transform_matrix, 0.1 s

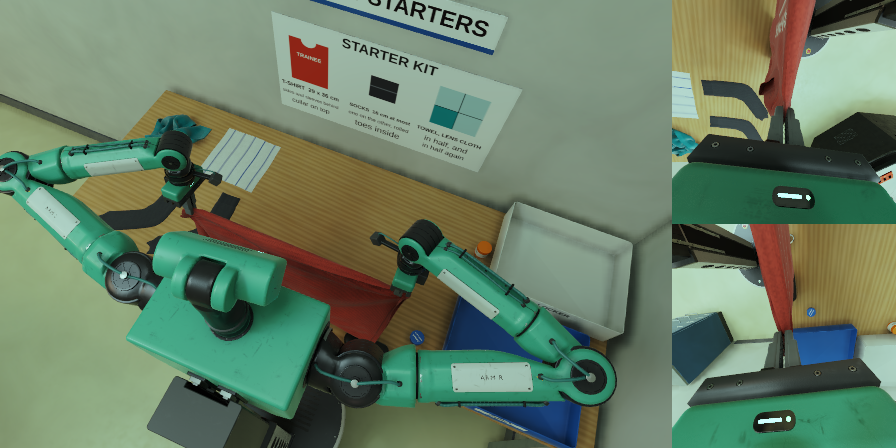R 313 -276 1316, -15 1 -99, 99 -1 -15, 4. L 316 312 1314, -17 0 -99, -99 2 17, 4. Base. Camera -90 -242 2303, 45 16 -88, 37 -93 3
right matrix: 0.009 0.988 -0.155 0.313 1.000 -0.008 0.008 -0.276 0.006 -0.155 -0.988 1.316; gripper: 0.004
left matrix: -0.020 -0.985 -0.169 0.316 -1.000 0.020 0.000 0.312 0.003 0.169 -0.986 1.314; gripper: 0.004
base: 0.000 0.000 0.000

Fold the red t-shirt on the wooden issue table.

right matrix: 0.009 0.990 -0.144 0.329 1.000 -0.009 0.003 -0.277 0.002 -0.144 -0.990 1.304; gripper: 0.003
left matrix: -0.029 -0.987 -0.158 0.332 -1.000 0.029 0.002 0.312 0.003 0.158 -0.987 1.301; gripper: 0.001
